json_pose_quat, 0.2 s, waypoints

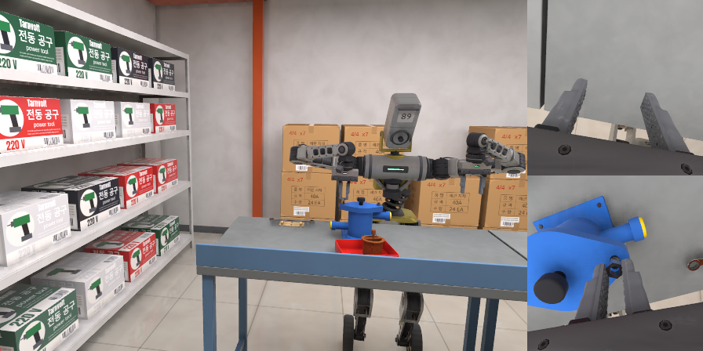R 383 -241 1019, 0 0 -100, -5 -100 0, 16. L 357 272 1067, 0 0 -100, 7 -100 0, 60. Base. Camera 2009 -240 1384, -96 -21 -17, -22 98 1
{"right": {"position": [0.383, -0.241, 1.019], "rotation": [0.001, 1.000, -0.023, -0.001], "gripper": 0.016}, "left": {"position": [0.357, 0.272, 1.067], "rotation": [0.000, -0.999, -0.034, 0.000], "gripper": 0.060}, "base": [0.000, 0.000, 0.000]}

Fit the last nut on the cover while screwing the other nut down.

{"right": {"position": [0.383, -0.241, 1.015], "gripper": 0.000}, "left": {"position": [0.358, 0.272, 1.067], "rotation": [0.000, -0.999, -0.034, 0.001]}}
